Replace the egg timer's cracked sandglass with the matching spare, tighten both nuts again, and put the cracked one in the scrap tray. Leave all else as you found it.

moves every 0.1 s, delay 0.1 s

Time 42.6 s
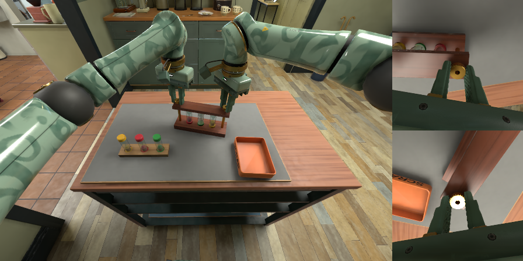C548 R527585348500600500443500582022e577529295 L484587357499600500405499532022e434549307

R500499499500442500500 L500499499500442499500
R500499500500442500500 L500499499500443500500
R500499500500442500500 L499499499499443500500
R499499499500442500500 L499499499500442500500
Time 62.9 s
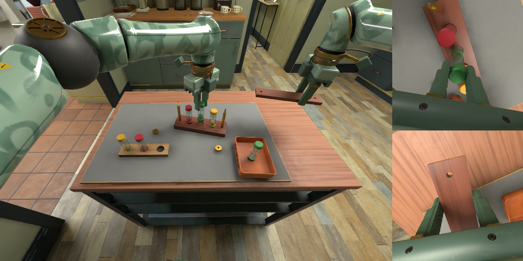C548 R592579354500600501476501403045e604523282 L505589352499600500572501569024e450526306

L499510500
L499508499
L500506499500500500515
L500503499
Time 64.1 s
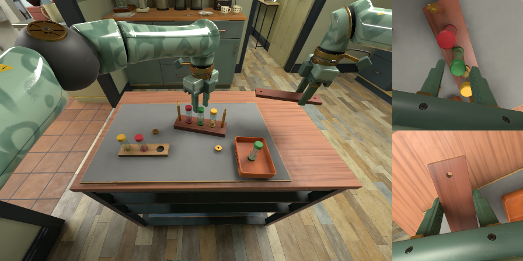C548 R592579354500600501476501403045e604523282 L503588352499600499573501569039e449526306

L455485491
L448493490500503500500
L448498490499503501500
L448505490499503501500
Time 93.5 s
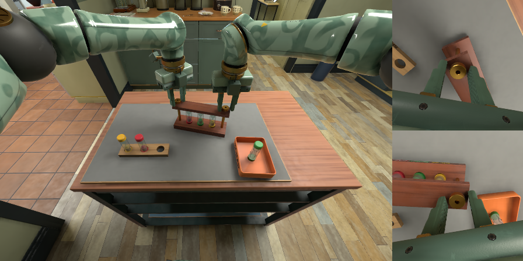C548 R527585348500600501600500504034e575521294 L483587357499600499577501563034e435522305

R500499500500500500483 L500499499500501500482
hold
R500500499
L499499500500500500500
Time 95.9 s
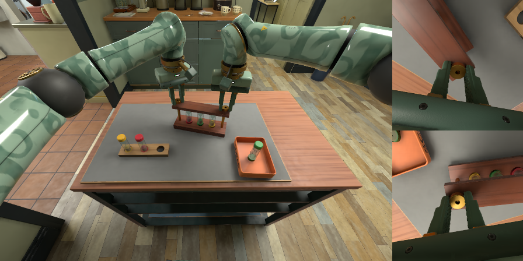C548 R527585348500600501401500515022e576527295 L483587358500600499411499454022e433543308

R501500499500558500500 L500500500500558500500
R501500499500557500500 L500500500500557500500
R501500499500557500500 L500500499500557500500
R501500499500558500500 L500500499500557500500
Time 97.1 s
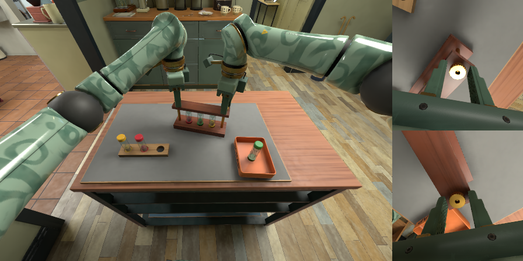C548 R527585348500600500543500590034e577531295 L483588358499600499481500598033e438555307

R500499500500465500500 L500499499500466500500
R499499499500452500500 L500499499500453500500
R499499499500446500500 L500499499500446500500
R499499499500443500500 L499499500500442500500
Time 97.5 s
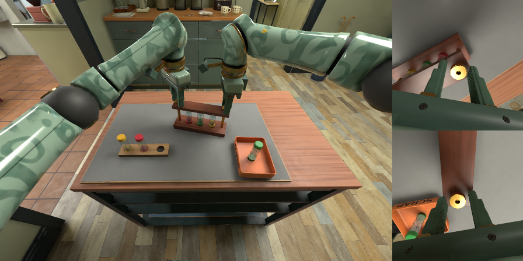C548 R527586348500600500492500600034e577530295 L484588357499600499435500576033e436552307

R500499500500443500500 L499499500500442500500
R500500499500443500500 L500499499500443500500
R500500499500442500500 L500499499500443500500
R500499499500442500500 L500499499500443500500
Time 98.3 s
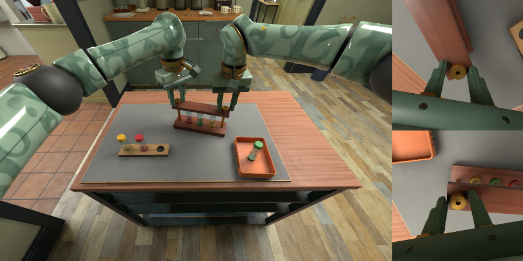C548 R527585348500600501401501483034e576526295 L483588358500600499431499428033e433542308

R500499499500442500500 L500499499500443500500
R500499499500443500500 L500499499500443500500
R500500499500443500500 L500499499500443500500
R500499500500442500500 L500499499500442500500
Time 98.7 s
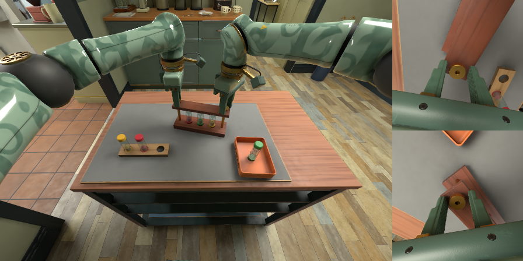C548 R527585348500600501446501416034e576524294 L483588357500600499507499400033e432537307

R500499500500442500500 L500499500500442500500
R500499499500442500500 L500499499499442500500
R500500499500442500500 L500499499500442500500
R500499499500443500500 L500499499500443500500e503484498
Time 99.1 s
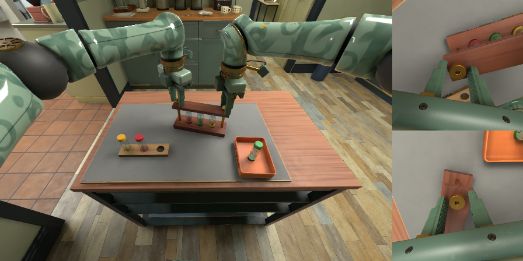C548 R527585348500600501516501401034e575523294 L483588357500600499572500430033e432532307

R500499499499443500500 L500499499500443500500
R500499499499442500500 L500498500500442500500
R500500500500443500500 L500499500500444500500
R500500500500448500500 L500499500500449500500
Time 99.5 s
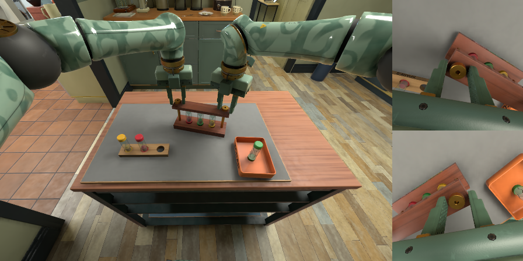C548 R527586348500600501589500454034e575522294 L483588358499600499599501516033e433526306

R500499499500457500500 L500499499500457500500
R500499499500474500500 L500499499500474500500
hold
hold
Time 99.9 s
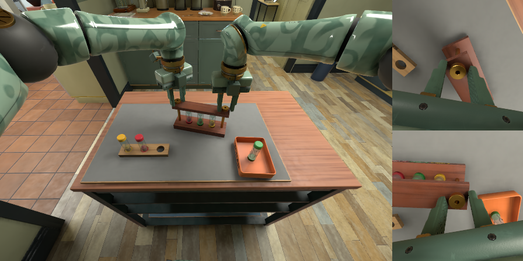C548 R527586348500600501600500504034e575522294 L483588358499600499578501563033e435523305

hold
R499499499
R499499500500500500482 L499499499500500500483
R499499500
hold
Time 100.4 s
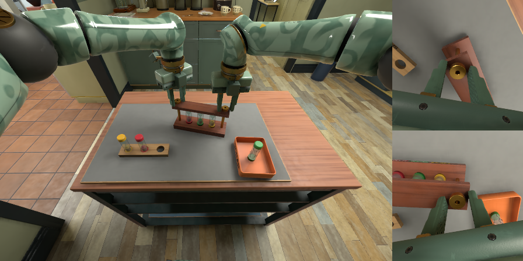C548 R527586348500600501600500504034e574522294 L483588358499600499578501562027e435523305

hold
R500499499501503500500 L500499500501503500500
R500499499501517500500 L500499500501517500494
R500500499500534500500 L500499500500534500500
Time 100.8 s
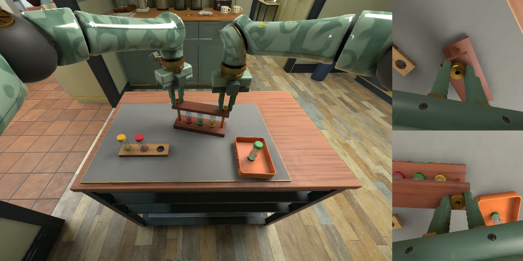C548 R527586348500600501600500503023e574522294 L483588357499600499579501561022e435523305

R500500500500547500500 L500499500500547500500e497508501
R500500499500554500500 L500499499500554499500
R500499499501556500500 L500499499500556499500
R500500499500558500500 L500499499500558499500
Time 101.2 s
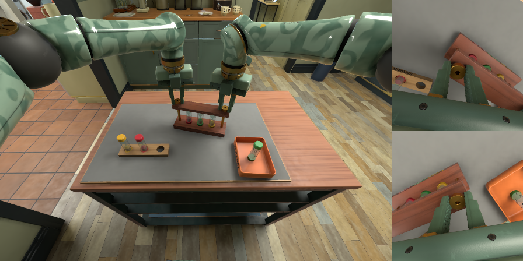C548 R527586348500600501589500454023e575522294 L483588358499600499599501515022e434526306

R500500499500558500500 L500499499500557499500
R500499499500557500500e502505501 L500499499500557499500
R500499499500557500500 L500499499500557499500
R500499499500558499500 L500499499500558499500
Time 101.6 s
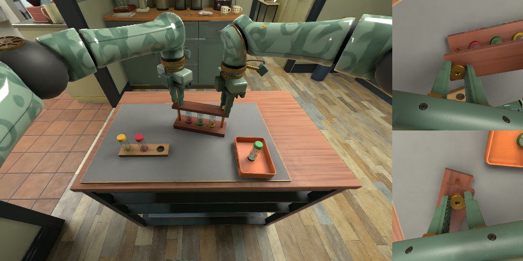C548 R527586348500600501515501401023e575524294 L483588358499600499571500430022e432532307

R500499499500558499500 L500499499500558499500e499510501
R500499499500557500500 L500499499500557499500
R500500499500558500500 L500500499500558499500
R500499500500559500500 L500500499500558500500
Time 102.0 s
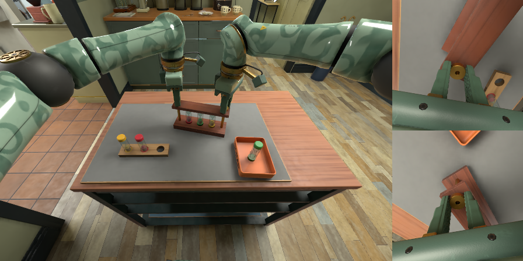C548 R526586348500600501438501422023e576525294 L483588358499600500496499400022e432537307

R500499500500558500500 L500500499500558500500
R500499500500557500500 L500500499500557500500
R500499499500557500500 L500500499500557500500
R500499499500558500500 L500500499500558500500
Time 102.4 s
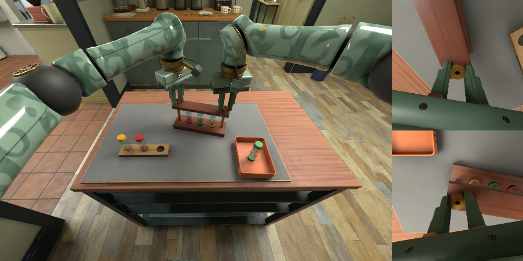C548 R526586348500600501401500483023e576526295 L483588358499600499430499428022e432543308

R500499499500558500500 L500500500500558500500
R500499499500558500500 L500500500500558500500
R500499499500557500500 L500500499500557500500
R500499499500557500500 L500500499500557500500
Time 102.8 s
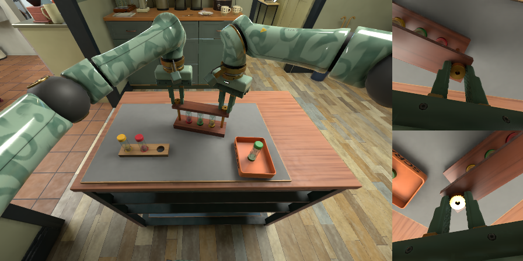C548 R526586348500600501429499570023e576528295 L483588358500600499401500515022e434548307

R500499499500558500500e502509501 L501500499500558500500
R500499499500557500500 L501500499500557500500
R500499499500552500500 L501500499500552500500
R500499499500544500511 L501500499500544500512
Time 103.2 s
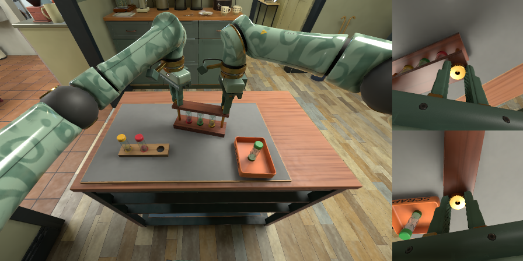C548 R526586348500600501503499600023e577531295 L483588358499600499443500582022e436552307

R500499499500526500500 L501500499500526500500
hold
hold
R500500499500497500500 L500499499500497500500
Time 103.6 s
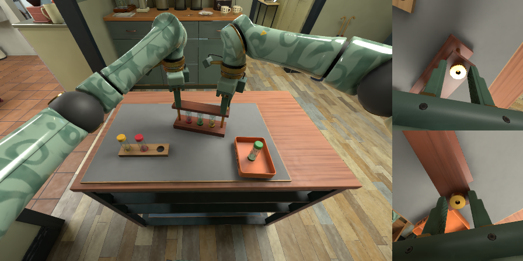C548 R526586348500600501543499590034e577532295 L483588358499600499482501598034e438555307

R500499499500485500500 L500499499500485500500
R500499499500470500500 L500499499500470500500
R500499500500458500500 L500499499500458500500
R500499500500452500500 L500499500500452500500
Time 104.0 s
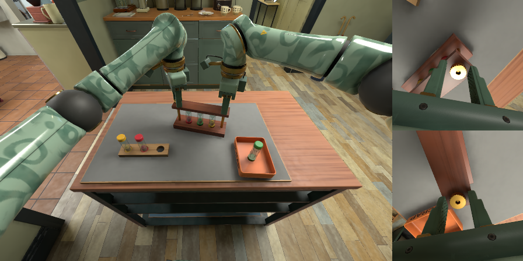C548 R527586348500600501523500597034e577531295 L483588357499600499461501592034e437554307

R500499499500450500500 L499499500500450500500
R500500499500449500500 L499499499500449500500
R500499499501450500500 L500499499500450500500
R500499499500449500500 L500499499500449500500
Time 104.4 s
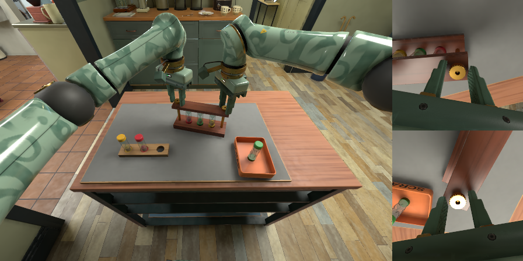C548 R527586348500600500454500589034e576529295 L483588358499600499411500545034e435549307

R500499500500449500500 L500499499500449500500
R499499499500449500500 L500499499500449500500
R500499499500449500500 L500499500500449500500
R500499499500449500500 L500499500500450500500
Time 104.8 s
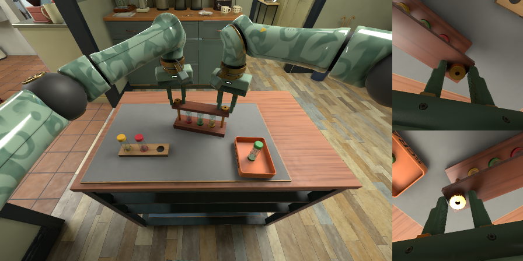C548 R526586348500600501407500536034e576527295 L483588357500600499404500473034e433545307

R500499500500454500500 L500499499500455500500
R500499500500462500500 L499499499500462500500
R501499499500477500500 L499499499500476500500
R500499499500492500500 L500499499
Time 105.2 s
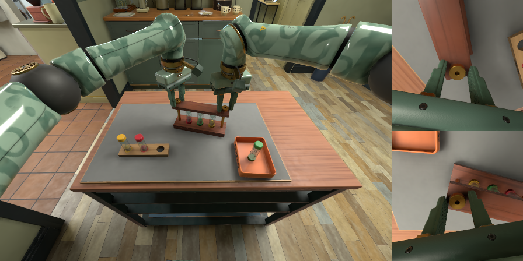C548 R526586348500600501404500470034e576526295 L483588357500600499440499420034e432541307

hold
hold
R500499499501500500467 L500499499500500500466
hold
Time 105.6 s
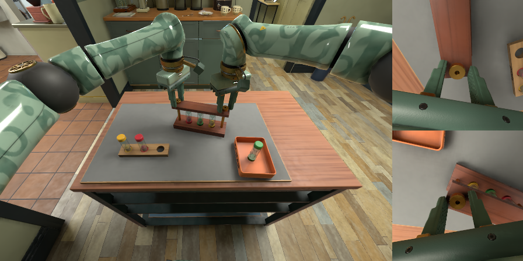C548 R526586348500600501407500464034e575526295 L483588357500600499446499416034e432540307

hold
hold
R500500500500503500500 L500499499500503501500
R500500499500516500500 L500499500500516501500
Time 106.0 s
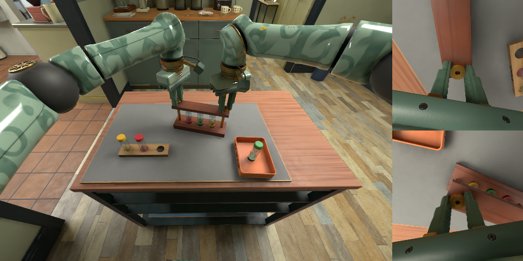C548 R526586348500600501407501463022e576526294 L483588357500600499447499415022e432540307

R500500499500530500500 L500499500500530500500
R500500499500542500500 L500499500501541500500
R500500499500548500500 L500499499501548500500
R500500499500550500500 L500499499501551500500
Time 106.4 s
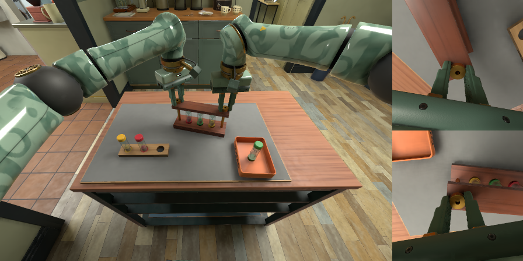C548 R526586348500600501400500501022e576526295 L483588358499600499419499442022e433543308

R500500499500550500500 L501499500501551500500
R500500499500545500500 L501499500500545500500
R500500500501540500500 L501499499500540500500
R500500500501534500500 L500499498500534500500
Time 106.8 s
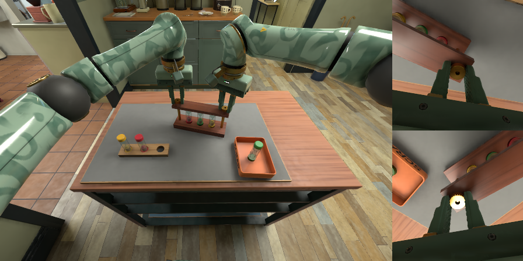C548 R526586348500600500423500564022e576528295 L483588358499600499400499506022e434547307

R500500501500529500500 L500499498500529500500
R500500501500524500500 L500499497500525500500
R500500501501519500500 L501499497500520500500
R500500501501513500500 L501499497499512500500
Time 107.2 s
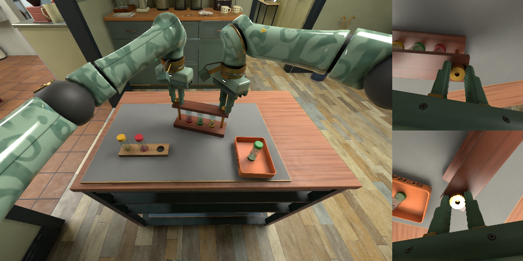C548 R526586348500600500454500589022e576529295 L483588358499600500410499545022e435550307

L501499497499506500500
hold
hold
R500500502501502500522 L501499497499503500522
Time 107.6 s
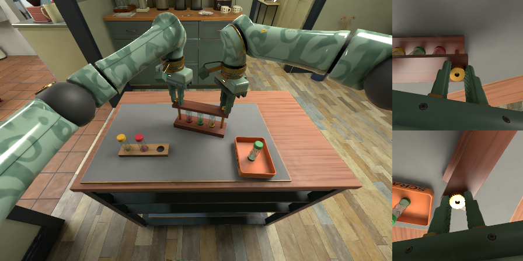C548 R526586347500600500462500592022e577529295 L483588358499600500414499552022e435550307

hold
hold
hold
R499494499 L500495499
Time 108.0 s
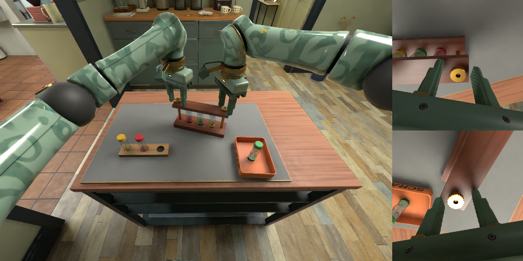C548 R527586348500600501463499593044e576529295 L483588358499600499416500554044e435550307

R500487499 L500487499
R502475497 L498476497
R505465493 L494465494
R511464485 L486463488
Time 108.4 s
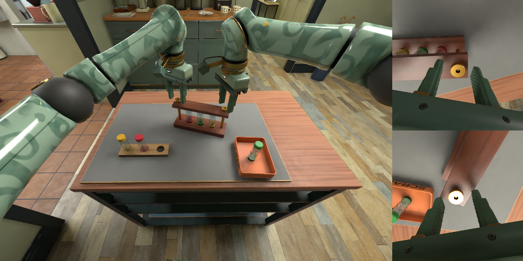C548 R527581348500600501464499593044e577526294 L483583357499600499416500554044e435547307

R520471475 L476471480
R523482473 L473483477
R519491477 L477492480
R512497485 L486497487
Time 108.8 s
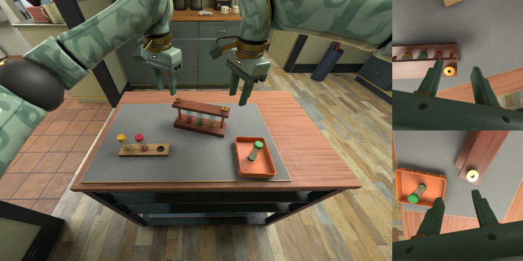C548 R533569340500600501464498593044e587519290 L475571351499600500416499554044e424539306

L494499494
R501500498
R500500499
hold
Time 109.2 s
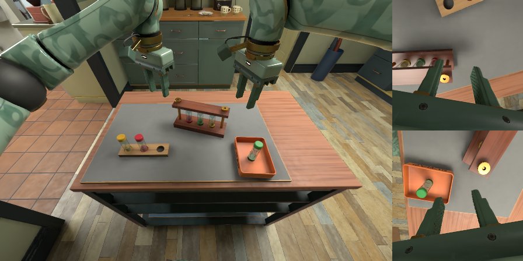C548 R536568336500600501464499593044e591518288 L471570348499600499416500554044e418538305

hold
hold
hold
hold
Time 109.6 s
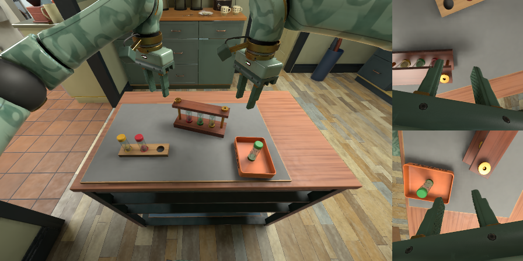C548 R536568336500600501464499593044e591518288 L471570348499600499416500554044e419538305

hold
hold
hold
hold
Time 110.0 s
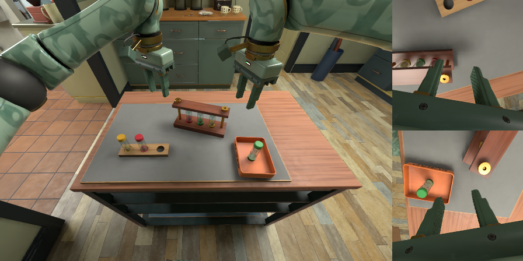C548 R536568336500600501464499593044e591518288 L471570348499600499416500554044e419538305

done
